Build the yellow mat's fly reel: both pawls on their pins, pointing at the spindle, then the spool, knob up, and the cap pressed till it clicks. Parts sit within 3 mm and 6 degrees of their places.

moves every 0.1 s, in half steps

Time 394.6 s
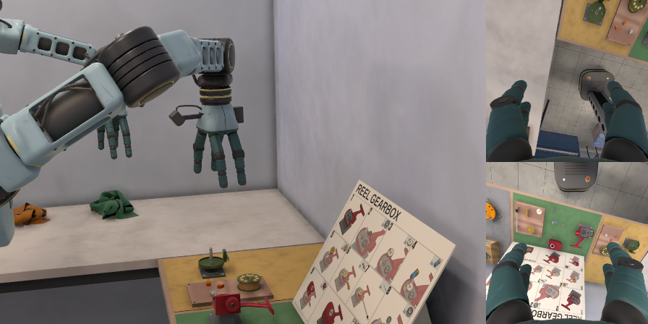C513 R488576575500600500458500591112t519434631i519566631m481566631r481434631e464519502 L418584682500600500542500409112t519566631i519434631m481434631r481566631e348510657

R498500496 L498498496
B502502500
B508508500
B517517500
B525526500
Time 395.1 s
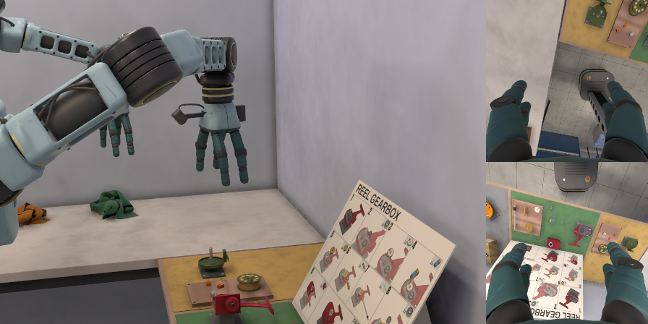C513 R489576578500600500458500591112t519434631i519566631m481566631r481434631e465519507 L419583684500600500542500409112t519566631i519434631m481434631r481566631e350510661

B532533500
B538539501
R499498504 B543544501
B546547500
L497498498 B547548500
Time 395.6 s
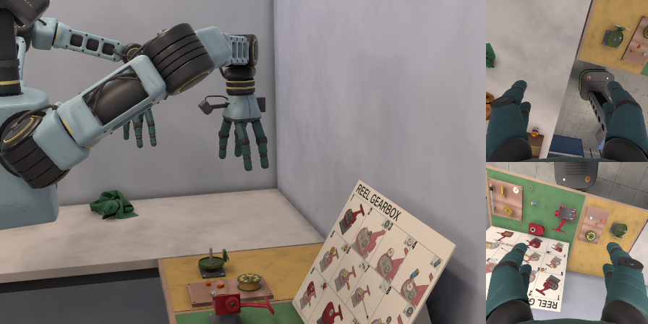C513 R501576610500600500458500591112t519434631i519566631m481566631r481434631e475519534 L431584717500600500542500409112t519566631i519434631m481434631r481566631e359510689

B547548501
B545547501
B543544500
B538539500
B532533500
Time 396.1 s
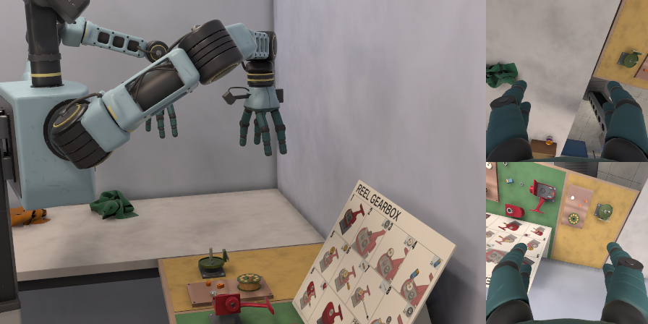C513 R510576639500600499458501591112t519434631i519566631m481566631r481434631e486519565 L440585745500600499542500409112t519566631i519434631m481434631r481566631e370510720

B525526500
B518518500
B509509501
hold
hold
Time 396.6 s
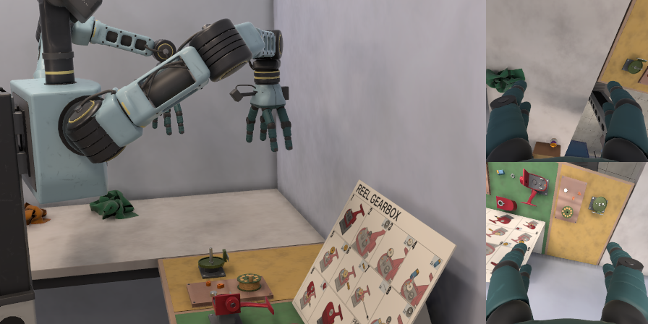C513 R514576650500600500458500591112t519434631i519566631m481566631r481434631e490518576 L444584756500600500542500409112t519566631i519434631m481434631r481566631e373510730

hold
hold
hold
hold
hold
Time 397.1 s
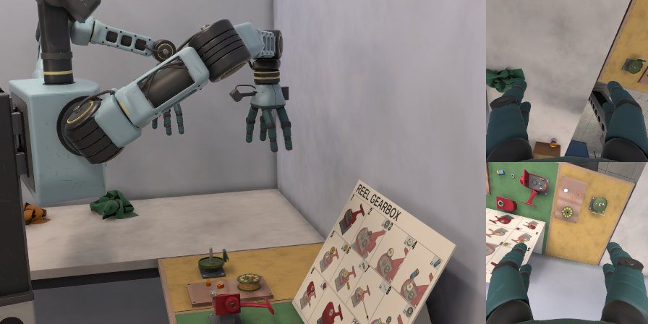C513 R514576650500600499458500591112t519434631i519566631m481566631r481434631e490519577 L444584756500600500542500409112t519566631i519434631m481434631r481566631e374510731

hold
hold
hold
hold
R498500499500498500500t500501500i500499500m500499500r500501500
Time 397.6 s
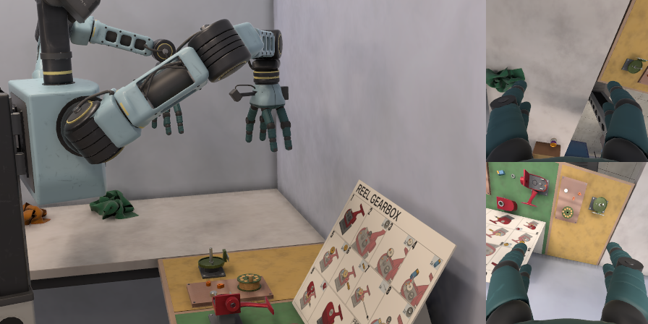C513 R514576650500600500458500591112t519434631i519566631m481566631r481434631e490519577 L444584756500600500542500409112t519566631i519434631m481434631r481566631e373510731

R495506497500490500500t500503501i500496502m500496502r500504502
R489516495500478500500t500508503i500488504m500488504r500512504
R479534491502456501500t500504500i500496500m500496500r500504500
R471554490502434501500i500494498m500494498r500506498
R462572489502414501500t500500498i500502497m500502497r500498497
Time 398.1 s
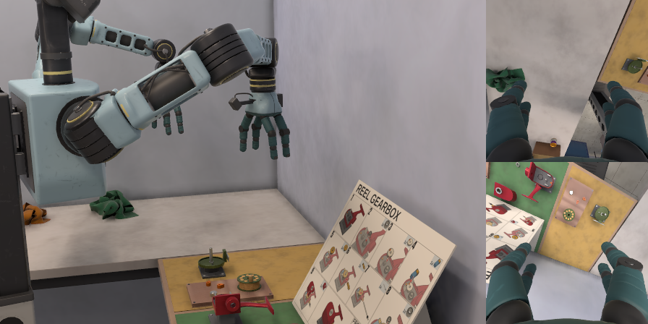C513 R511582649500600500437500577102t519440632i519557632m481557632r481443632e491520575 L444584756500600500542500409112t519566631i519434631m481434631r481566631e373510731

R456586490500402500500t500507499i500495498m500495498r500505498
R453594488500394500500t500504501i500495501m500495501r500505501
R450596488501392498500t500513502i500480502m500480502r500520502
R450596488500390500500t500508500i500496500m500496500r500504500
R450596488500390500500t500508499i500492499m500492499r500508499e516540498
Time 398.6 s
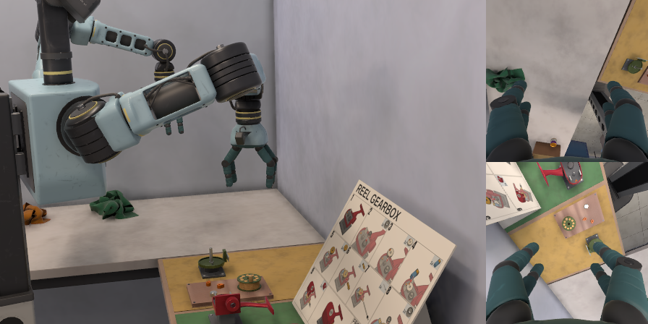C513 R502600647500600499402500517078t519452632i519547632m481547632r481453632e495528573 L444584756500600500542500409112t519566631i519434631m481434631r481566631e373510731

R451598487500390500500t500506498i500495498m500495498r500505498
R451598487502392501500t500501500i500495500m500495500r500505500
R451598487502392501500t500513499i500479498m500479498r500521498
R450596488502390501500t500509500i500492500m500492500r500508500
R450596488500390500500t500511499
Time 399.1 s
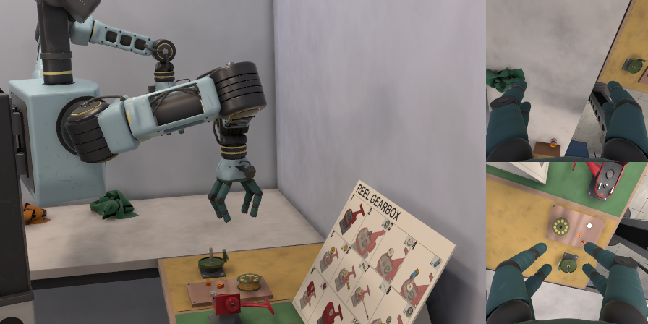C513 R493619645500600500416500446052t519464631i519532631m481532631r481468631e498537573 L444584756500600500542500409112t519566631i519434631m481434631r481566631e373510731

R450598488500390500500t500508500i500495500m500495500r500505500e509546518
R450598488502390501500t500505500i500495500m500495500r500505500e507544522
R452598489502392501500t500509500i500489500m500489500r500511500e505540525
R453596488503394499500t500507499i500489498m500489498r500511498e503542528
R455594489501398498500t500515496i500478493m500478493r500522493e502546530
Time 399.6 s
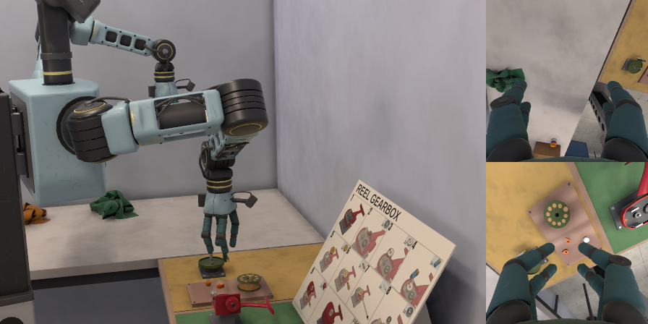C513 R485637644500600500466499406033t519475631i519524631m481524631r481476631e499546578 L444584756500600500542500409112t519566631i519434631m481434631r481566631e373510731

R459586489501410498500t500505500i500495500m500495500r500505500e501542527
R465576491500422500500t500502502i500499502m500499502r500501502
R474564492502442501500t500497501i500504502m500504502r500496502
R480552494502458501500t500506499i500491498m500491498r500509498
R487538494502474501500t500501500i500501500m500501500r500499500
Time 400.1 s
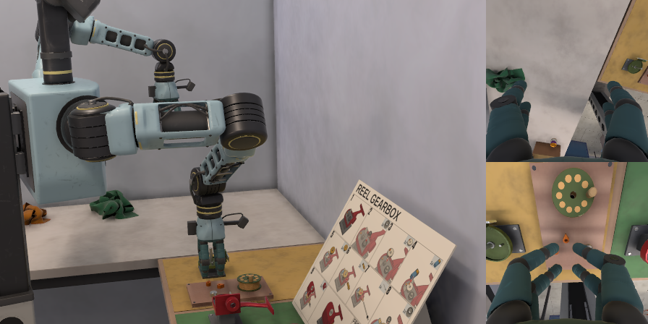C513 R478652643500600500516500401018t519481630i519516630m481516630r481484630e499553583 L444584756500600500542500409112t519566631i519434631m481434631r481566631e373510731

R493524496t500505499i500494498m500494498r500506498
R498514496t500499501i500505502m500505502r500495502
hold
hold
hold
hold
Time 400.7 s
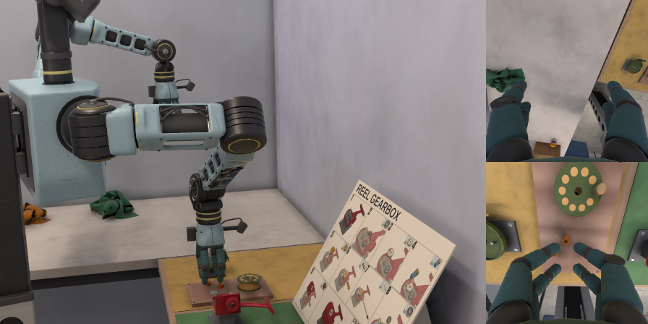C513 R478655642499600500522500402018t519483631i519517631m481517631r481483631e499555584 L444584756500600500542500409112t519566631i519434631m481434631r481566631e373510731

hold
hold
R498498496
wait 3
R499508497
R498518499
R498526499
R498526499
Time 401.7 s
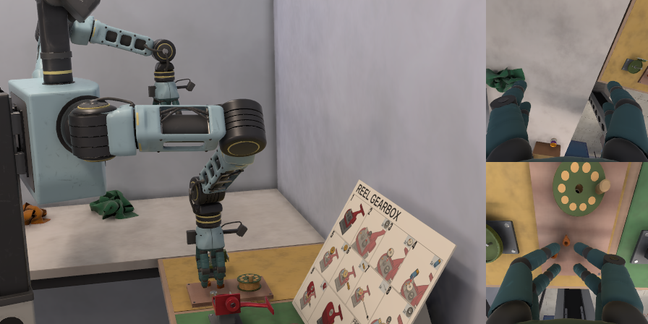C513 R477658642499600500522500402019t519483631i519518631m481518631r481482631e499557584 L444584756500600500542500409112t519566631i519434631m481434631r481566631e373510731

R499522497
R499516497t500505500i500494500m500494500r500506500
R499510497
Rt500501499i500498499m500498499r500502499
R499502497t500502499i500496498m500496498r500504498
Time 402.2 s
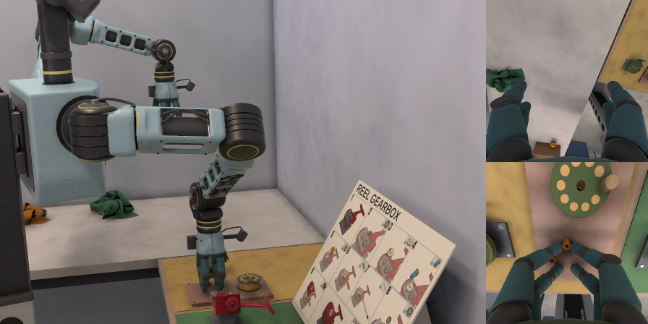C513 R478660642499600500522500402011t519486631i519513631m481513631r481487631e499559585 L444584756500600500542500409112t519566631i519434631m481434631r481566631e373510731

Rt500503500i500496499m500496499r500504499
Rt500503500
hold
Ri500497499
R498498499500502500500
R498486506500510500500
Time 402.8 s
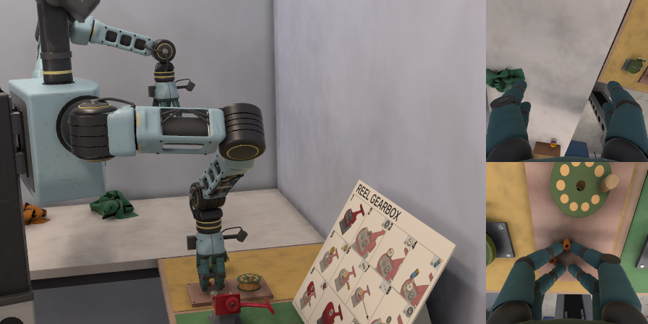C513 R478660642499600500522500402008t519488631i519512631m481509630r481491630e499559585 L444584756500600500542500409112t519566631i519434631m481434631r481566631e373510731

R497470519500524500500
R496446543500546500500
R493430565500570500500
R492426584500590500500e487478552
R492432595500604500500
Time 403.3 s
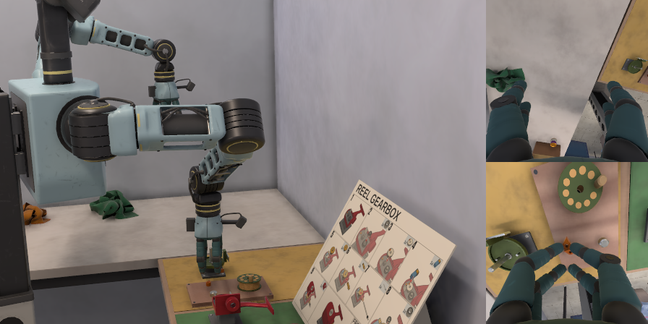C513 R477651651500600500490500401008t519488631i519512631m481509630r481491630e498556589 L444584755500600500542500409112t519566631i519434631m481434631r481566631e373510731

R490448602500610500500
R489464603500614500500
R489478603500614500500
R488488600500612500500
R489494592501602498500
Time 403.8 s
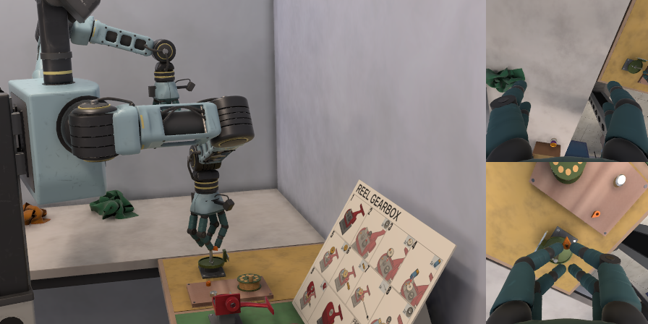C513 R475644672500600499424499435008t519488631i519512631m481509630r481491630e492557604 L444584756500600500542500409112t519566631i519434631m481434631r481566631e373510730

R490498580503590499500
R494498563503570499500
R495500547503554499500
R497502529501536498500
R499508516
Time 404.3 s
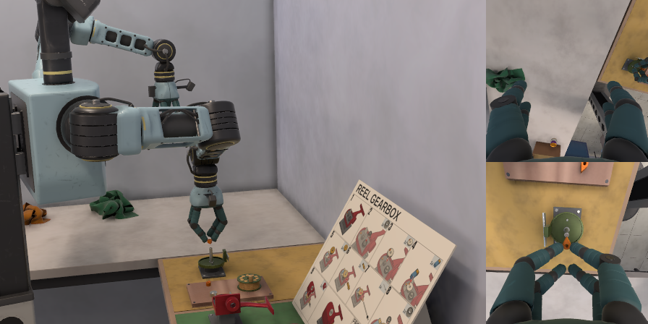C513 R474644684499600500403499475008t519488631i519512631m481509630r481491630e485560614 L444584756500600500542500409112t519566631i519434631m481434631r481566631e373510730

R498518506
R500528500
R498532499
R499532497
R498526496
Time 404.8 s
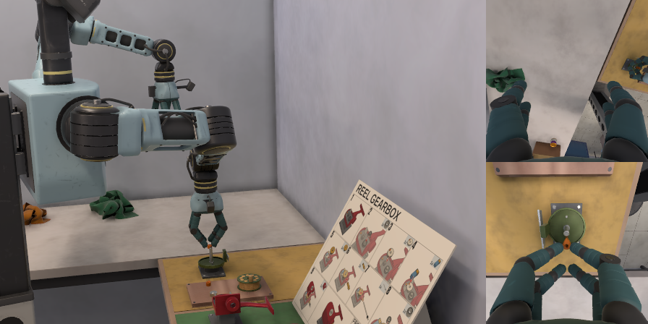C513 R474648686500600500402500481008t519488631i519512631m481509630r481491630e483563616 L444584756500600500542500409112t519566631i519434631m481434631r481566631e373510730

R498518496
hold
hold
hold
hold
R500506500
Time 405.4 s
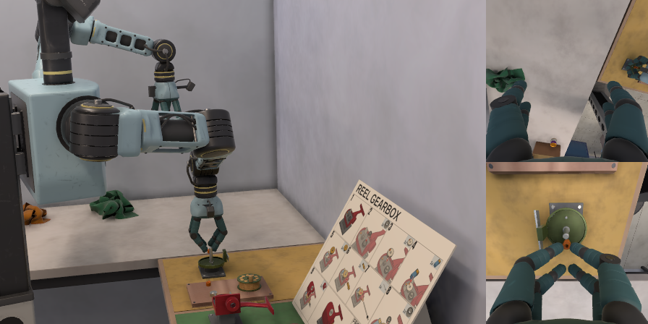C513 R474651686500600500402500480008t519488631i519512631m481509630r481491630e483565616 L444584756500600500542500409112t519566631i519434631m481434631r481566631e373510730

R501512503
R501514503
R499514502
R498510499
R499510497
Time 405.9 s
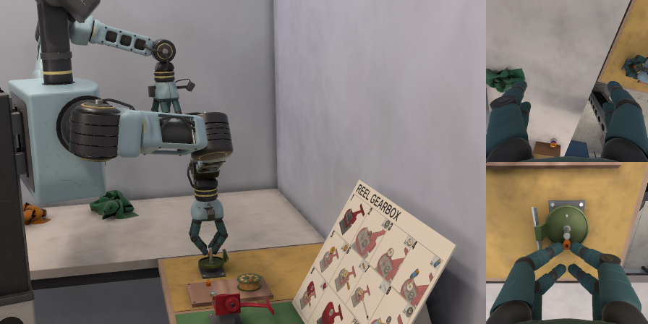C513 R474654686500600500402500480008t519488631i519512631m481509630r481491630e481567617 L444584756500600500542500409112t519566631i519434631m481434631r481566631e373510730

R499510497
R499510497
R498508496
R498506496
R498504496
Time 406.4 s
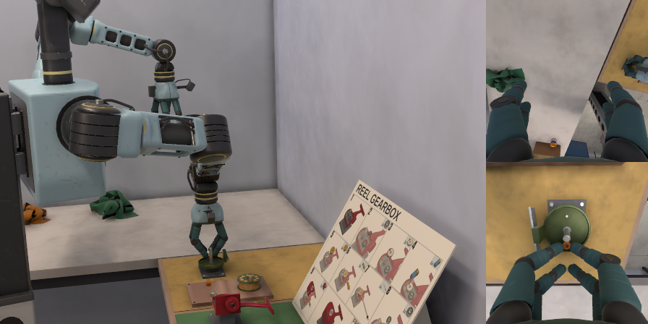C513 R474656686500600500402500480008t519488631i519512631m481509630r481491630e481568617 L444584756500600500542500409112t519566631i519434631m481434631r481566631e373510730

Ri500498500
Rt500501500i500499500
R499500497t500499500i500501500m500501500r500499500
Rt500496500i500503500m500504500r500496500
Ri500504500
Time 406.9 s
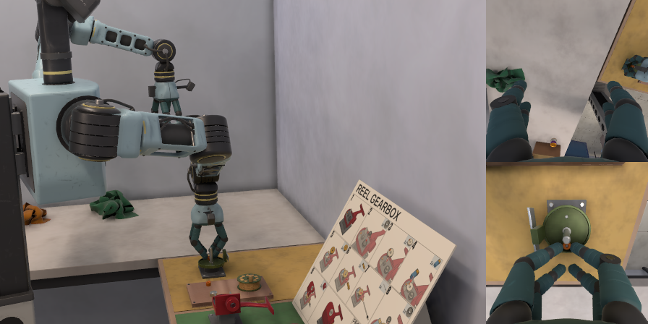C513 R474656686500600500402500480010t519487631i519513631m481510630r481490630e481568617 L444584756500600500542500409112t519566631i519434631m481434631r481566631e373510730

Ri500503500
Ri500503500
Rt500497500i500503500
Rt500497501i500503500
Rt500496501i500504501
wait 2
Ri500504501
R498498499t499496501
R498486499
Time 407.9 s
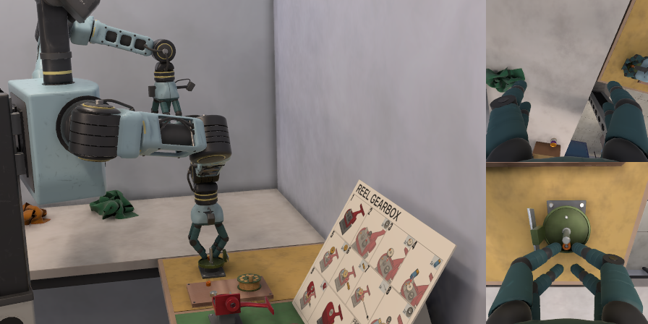C513 R474656686500600499402500480015t519484631i519515630m481513630r481487630e481568617 L444584755500600500542500409112t519566631i519434631m481434631r481566631e374510731

R499472497502502501500i500505501
R499450490i500504501
R499436476500506500500t500501500i500500501m500502500r500498500
R499434451500510500500t501502500i500498500m500503501r500497501
R500442428500516500500
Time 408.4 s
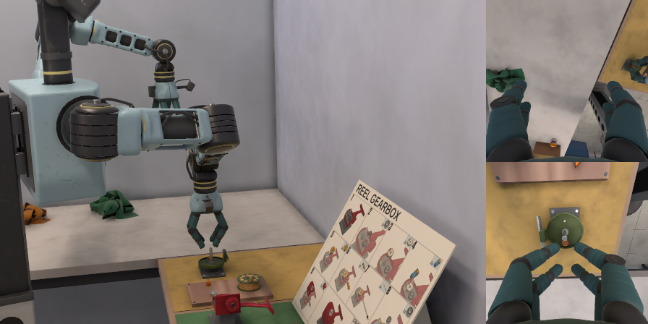C513 R474646682500600500401500484019t518482631i519518631m481515631r481485631e485562614 L444584756500600500542500409112t519566631i519434631m481434631r481566631e373510730

R501460405500522500500
R502476393499524502500m500502500r500498500e549456422
R502492386499526502500
R500506385499528502500
R499524386499526502500
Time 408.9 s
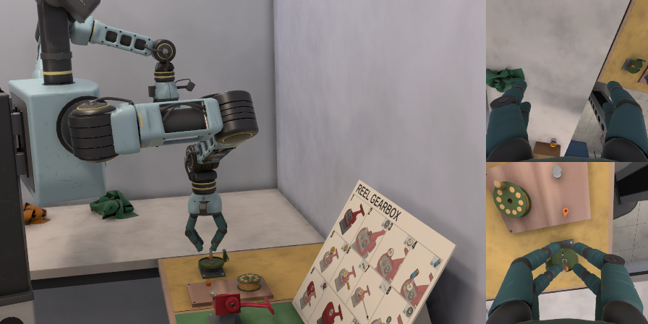C513 R475643662500600501400500500018t519483631i519517631m481517631r481483631e495553598 L444584756500600500542500409112t519566631i519434631m481434631r481566631e373510731

R498540391499526502500i500501500
R498552402499522502500
R499558415497520501500
R500554435497514501500
R499546454497510501500
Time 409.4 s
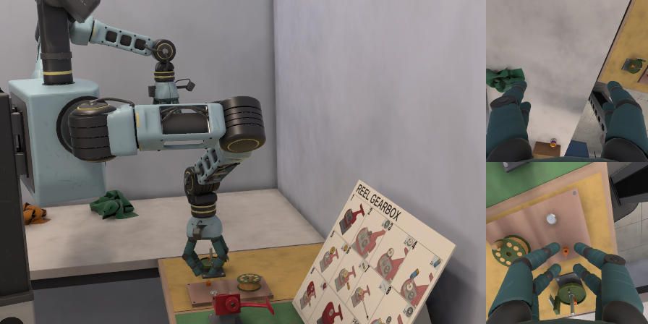C513 R475652647500600500401500513019t519483631i519518631m481517631r481483631e498555587 L444584755500600500542500409112t519566631i519434631m481434631r481566631e373510731

R498534470500506500500
R498522482
R498512492
hold
hold
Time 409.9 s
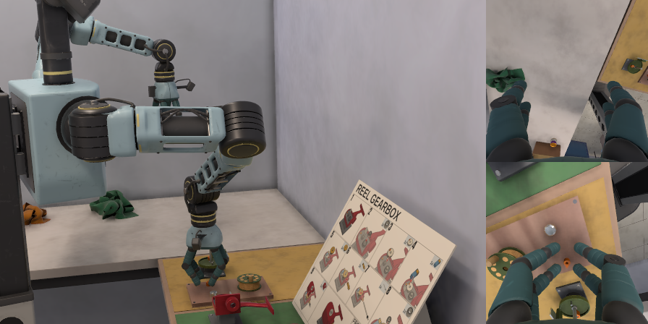C513 R475657643500600500401500516019t519483631i519518631m481517631r481483631e499558585 L444584756500600500542500409112t519566631i519434631m481434631r481566631e373510731

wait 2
R499506497
R499512497500502500500
R499516497
R499518497
R499514497
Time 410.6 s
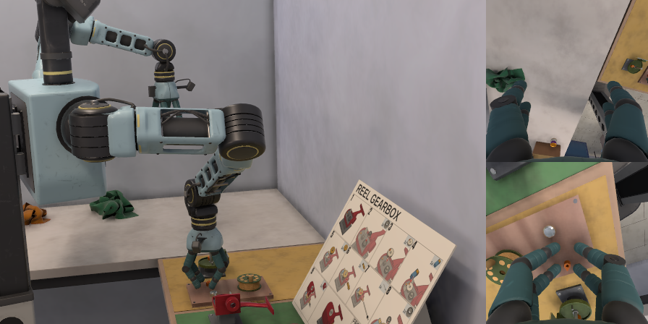C513 R475659643500600500401500517019t519483631i519518631m481517631r481483631e498559586 L444584756500600500542500409112t519566631i519434631m481434631r481566631e373510731

R499510497
R499506497
hold
hold
Rt500505500i500495500m500496500r500504500
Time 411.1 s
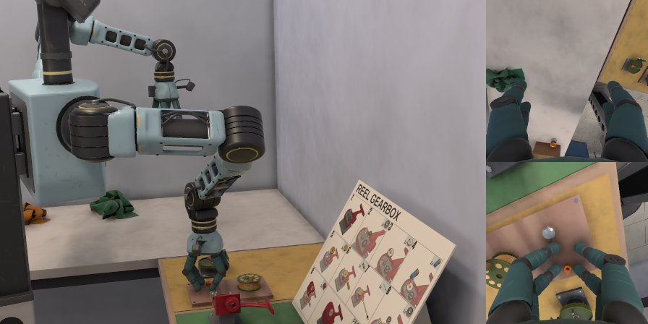C513 R475660643500600500401500517019t519483631i519518631m481517631r481483631e498560586 L444584756500600500542500409112t519566631i519434631m481434631r481566631e373510731

hold
Ri500495500m500496500r500504500
Rt500503499i500496499m500497499r500503499
Rt500503499i500496499m500497499r500503499
Rm500497499r500503499
hold
Rt500499501i500501501m500499501r500501501
